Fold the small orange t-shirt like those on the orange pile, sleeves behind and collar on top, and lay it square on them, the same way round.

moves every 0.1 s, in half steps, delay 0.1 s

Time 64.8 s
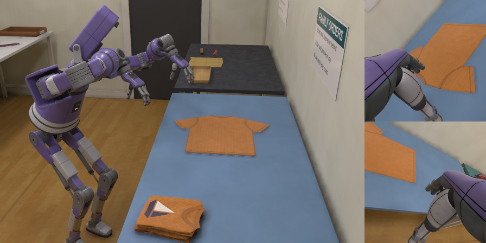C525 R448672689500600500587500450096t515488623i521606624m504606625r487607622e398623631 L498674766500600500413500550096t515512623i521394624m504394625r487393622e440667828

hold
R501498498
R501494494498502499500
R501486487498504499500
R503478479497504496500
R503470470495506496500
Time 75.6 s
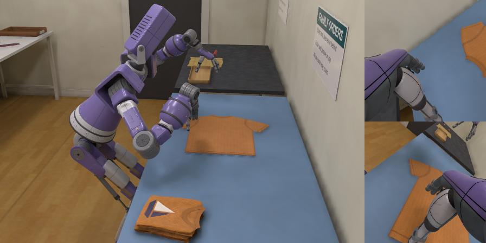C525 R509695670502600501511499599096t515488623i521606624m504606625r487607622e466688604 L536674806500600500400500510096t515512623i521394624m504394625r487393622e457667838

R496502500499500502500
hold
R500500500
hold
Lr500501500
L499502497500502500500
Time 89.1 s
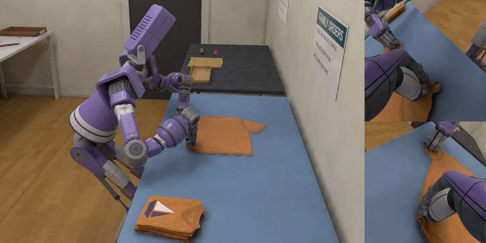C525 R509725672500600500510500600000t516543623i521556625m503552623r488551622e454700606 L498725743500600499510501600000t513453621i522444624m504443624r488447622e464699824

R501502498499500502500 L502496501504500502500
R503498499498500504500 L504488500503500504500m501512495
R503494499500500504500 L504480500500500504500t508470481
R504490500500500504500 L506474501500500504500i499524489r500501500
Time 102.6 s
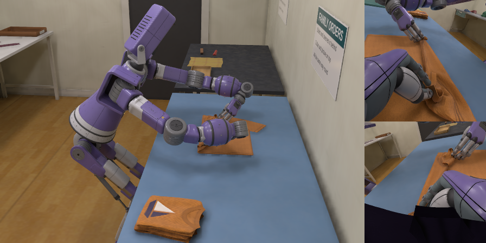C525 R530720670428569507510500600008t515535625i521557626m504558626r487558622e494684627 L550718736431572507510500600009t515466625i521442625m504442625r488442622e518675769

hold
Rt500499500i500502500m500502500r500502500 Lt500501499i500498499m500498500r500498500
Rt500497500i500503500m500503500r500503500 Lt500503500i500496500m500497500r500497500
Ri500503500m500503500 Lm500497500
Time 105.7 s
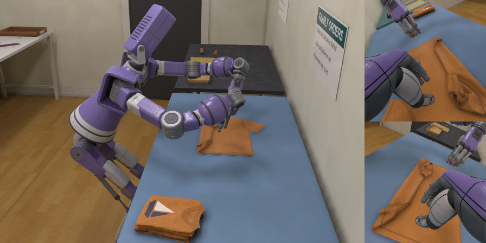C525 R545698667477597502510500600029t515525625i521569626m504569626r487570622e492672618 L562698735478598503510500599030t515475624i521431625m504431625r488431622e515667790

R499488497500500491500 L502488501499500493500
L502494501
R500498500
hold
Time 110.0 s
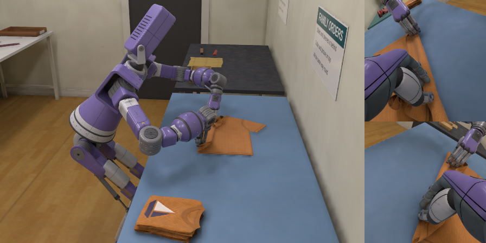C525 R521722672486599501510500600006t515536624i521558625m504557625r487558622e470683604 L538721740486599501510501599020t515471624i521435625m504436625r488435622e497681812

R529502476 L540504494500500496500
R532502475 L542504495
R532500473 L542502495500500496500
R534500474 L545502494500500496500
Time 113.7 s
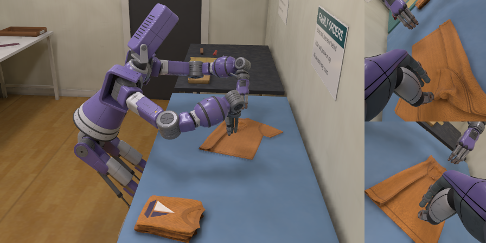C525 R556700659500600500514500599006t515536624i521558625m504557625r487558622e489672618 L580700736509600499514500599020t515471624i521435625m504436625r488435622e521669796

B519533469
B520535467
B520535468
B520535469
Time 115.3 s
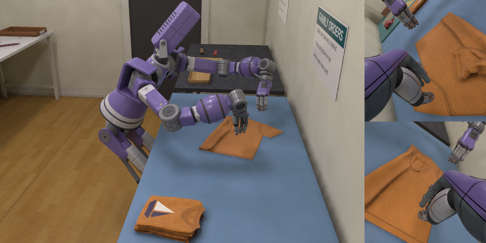C525 R565700660500600500535500594006t515536624i521558625m504557625r487558622e490672634 L605700731508600497535500594020t515471624i521435625m504436625r488435622e560669802

R503504499500508500500 L502504496500492500500
R504504497500510500500t500499500 L504504495500490500500
R504506497500514500500 L507506494499486502500
R504506495501518498500t500499500i500501500m500501500r500501500 L508506493497482501500t500501500m500499500r500499500
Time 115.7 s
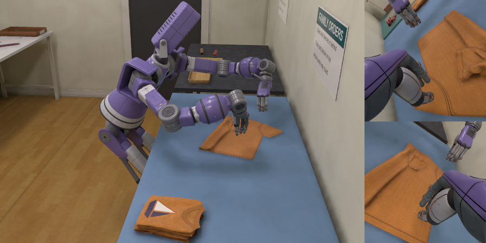C525 R566701660500600500540500592008t515535624i521558625m504558625r487559622e490672634 L606701731508600497530500595020t515471624i521435625m504436625r488435622e560669802

R504508495501522498500 L510508493497478501500
R507510494500524500500t500499500i500501500m500502500r500501500 L511508492500476500500
R507510494500526500500 L511510490499474502500
R507512494500528500500t500498500i500501500r500501500 L512512488499472502500i500499500
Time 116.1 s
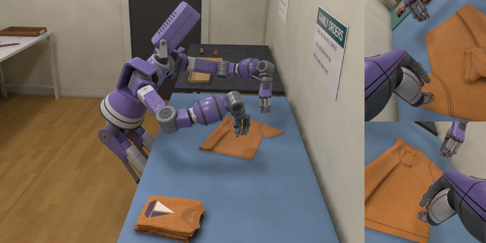C525 R567702659500600500551500586010t515534624i521559625m504559625r487560622e487674633 L607702729508600497517502598021t515472624i521435625m504435625r488434622e560671803

R508512493501530498500t500499500 L514512489497470501500
R510512493501532498500t500498500i500502500m500501500r500502500 L514512489497470501500t500501500r500499500
R508512493501534498500 L514512489497468501500
R508514493500534500500i500502500m500502500r500502500 L515514487499466502500i500499500m500499500
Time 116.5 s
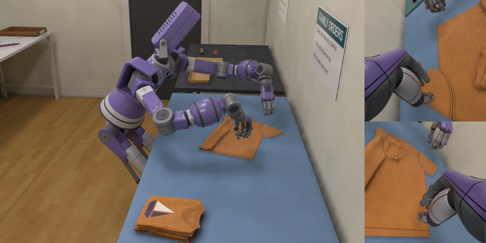C525 R568705658501600500568499573013t515533624i521560625m504561625r487561622e483675631 L610705727507600498496503600022t515472624i521435625m504435625r488434622e559673804

R510514493500534500500 L515514487499464502500
R510514493501536498500t501498500i500502500m500502500r500502500 L515514487497464501500
R509514491499536497500e485500493 L515514487498464499500e500500500
R511514492499538497500t500498500m500502500e489498495 L518516486500462500500
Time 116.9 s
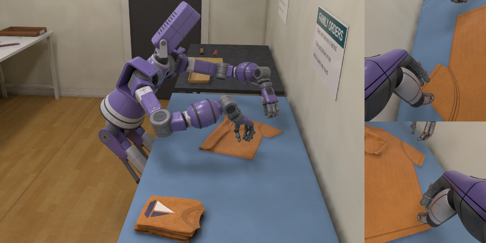C525 R570707657501600500585499553016t515532624i521562625m504562625r487563622e480677630 L613707724506600499471503596024t515472624i521434625m504434625r488433622e559674804

R511514492501538498500t500499500 L518514486497464501500
R510514493501536498500t500499500i500501500r500501500 L516514485497464501500t500501500m500499500r500499500
R510516493500536500500 L515514487499464502500
R510514493500536500500t500498500i500502500m500501500r500502500 L515514487499464502500
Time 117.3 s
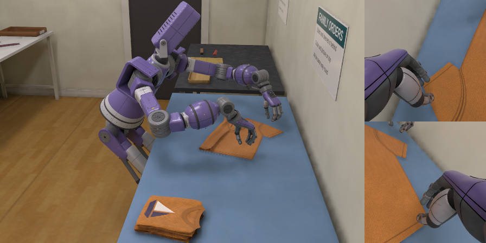C525 R573711654502600500597498525020t515530624i521564625m504565625r487564622e478677630 L617711721506600499443504582024t515473624i521434625m504433625r488433622e559674802

R508514493501534498500 L515514487497466501500
R508512493501532498500i500502500m500502500 L514512489497468501500i500499500
R508512493500532500500t500499500 L514512489499468502500
R509512495500530500500t500499500r500501500 L514512489499470502500
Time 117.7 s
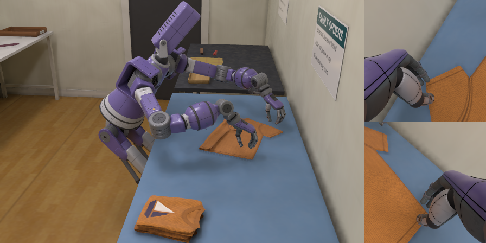C525 R575714653503600500600497500023t515528624i521566625m504566625r487566622e479679631 L620714718504600499425504565025t515473624i521433625m504433625r488432622e559676797

R509510495500526500500 L511510490500474500500
R507510494500524500500t500499500i500501500m500501500r500501500 L511510492500476500500t500501500
R504508495498522499500 L511508492498478499500
R504508495499520497500t500499500r500501500 L510508493498480499500
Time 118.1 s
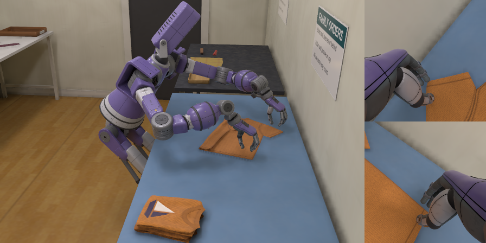C525 R576716652503600499598497479025t515527624i521567625m504567625r487567622e481681632 L623716716504600499413504549026t515473624i521433625m504433625r488432622e559677792

R504506497500516500500 L507506494500484500500
R504506497500514500500 L504504495500488500500
R503504499500510500500 L504502497500492500500
L501504498500494500500
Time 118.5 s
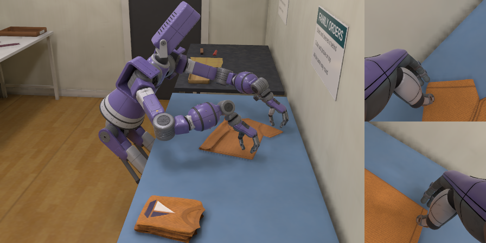C525 R577717651503600499594497467026t515526624i521567625m504568625r487568622e482683634 L625717715504600499407504538026t515474624i521433625m504433625r488432622e559677788

R500502500500502500500 L501502498
hold
R500500500
hold
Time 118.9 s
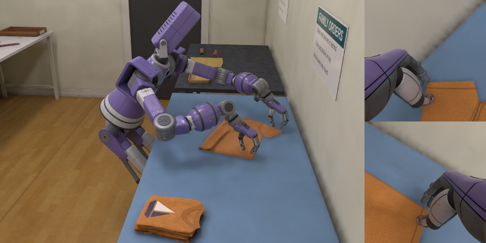C525 R577718651503600499593496465027t515526624i521567625m504568625r487568622e483683634 L625718715504600499406504535026t515474624i521433625m504433625r488432622e559677787

hold
R501504498 L500502500
R501508498 L500506500
R500512500 L499514502499500502500e502498501
R502516501 L499516502
R503518499 L501516503
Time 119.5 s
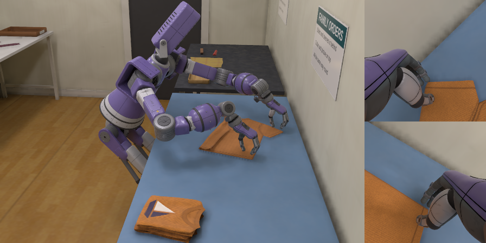C525 R577719651503600499593496465027t515526624i521567625m504568625r487568622e483683634 L625719715503600499407504535026t515474624i521433625m504433625r488432622e559677788

R501518498 L500518500
R500514500 L500516500
R500510500 L500510500
L500506500
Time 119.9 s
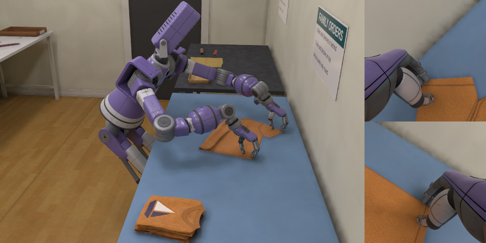C525 R578722651503600499593496465027t515526624i521567625m504568625r487568622e482685635 L625722715503600498407503535026t515474624i521433625m504433625r488432622e559679788

hold
hold
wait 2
R500504500 L500504500
R500506500 L500506500
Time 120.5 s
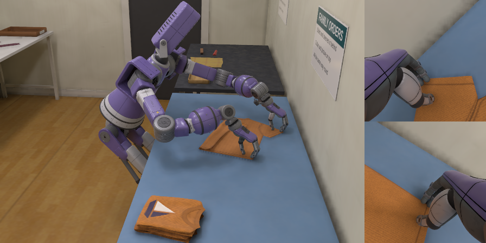C525 R578723651503600499593496465027t515526624i521567625m504568625r487568622e482685635 L625723715503600498406503535026t515474624i521433625m504433625r488432622e558679787

R500508500 L500506500
R500506500 L500506500
R500506500 L500508500
R503508499 Lt501500500
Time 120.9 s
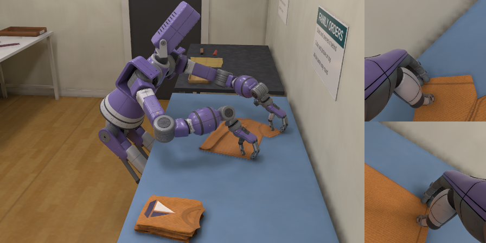C525 R578724651503600499593496465026t515526624i521567625m504568625r487568622e482686635 L625724715503600498406504535026t514474624i521433625m504433625r488432622e558679787

R503508499
hold
R500508500
Rt501503500i500499500m500499500r500496500 Lt501498500i500501500m500501500r500504500
R497508501t501512498i500494499m500497499r500495500 L500508500t501492498i500505499m500503499r500506500
Rt503523493i499488497m501494498 L497508501t502482495i499510497m500505498
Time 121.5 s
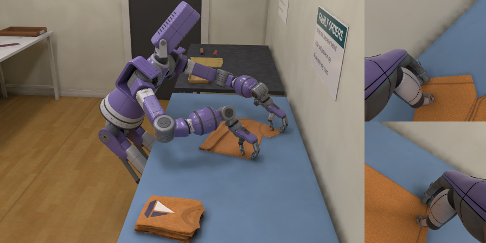C525 R578724651503600499593496465026t515526624i521567625m504567625r487567622e482686635 L625724715503600498406503535026t515474624i521433625m504433625r488433622e558679787

R497506501t504531487i499483494m501490497r500497500 Lt503474491i499515495m500508497
R498504499t503525488i499485494m500491497r500497500 L497504501t504472488i499517494m500509497r500502500
R497504501t501514494i500490497m500494499r500496500 L496504503t502482491m500507498r500502500
R497504501i500489497 Lt502482491m500505499r500503500
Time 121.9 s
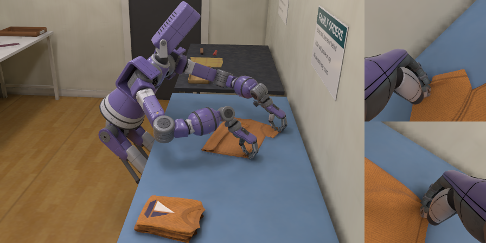C525 R577725651503600499593496465000t517546618i520558623m504559622r487562622e482686635 L624725715503600498407503535000t516456619i520442623m504441622r488438622e558680788

R497506501t501511496m500497500r500497500 L497506501t502486493i500513496r500504500
R497506501m500496499r500497500 L497506501t502486494
R495508502t501508497i500490497r500497500 L497508501t501489496i500512497m500501501r500503500
Rt501509497i500489497m500496499r500497500 L497508501t501488495i499512496r500502500
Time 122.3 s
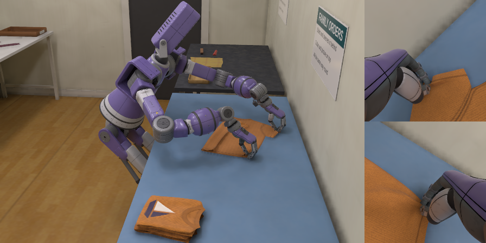C525 R577725651504600499593496465000t517546619i521559624m504558623r487559622e481686635 L624725715504600498406504535000t516454619i521442624m504446621r488442622e558680789

R495508502t500508497 L495508502t501490496i499512496m500501501r500503500
Rt501514494i499486495m500495499r500498500 Lt501488495i499513496m500502500
R495510502 L496510503t501489496
Rt502519490i499483493m501494497r500498500 L495510502t502482492i499517494m500504499r500501500
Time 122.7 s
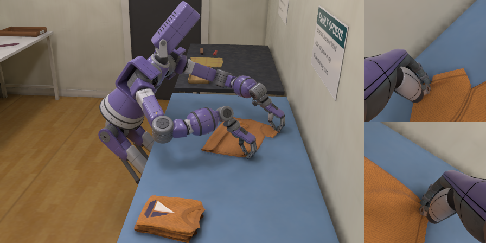C525 R576725651504600499593495465000t517546620i521558625m504556624r487555622e481686635 L623725716504600498406504535000t516454620i521442625m504447623r488446622e558680789

R495510502m501494497 Lr500502500
Rt503526485i498478490m501492496 L496510503t504473485i498523490m501506498
R496510503501498503500t503527483i497477490m500492496 L495510502t504471482i498525488m501506497r500502499
R496510503t502528483m500492496 Lm501506497r500502499
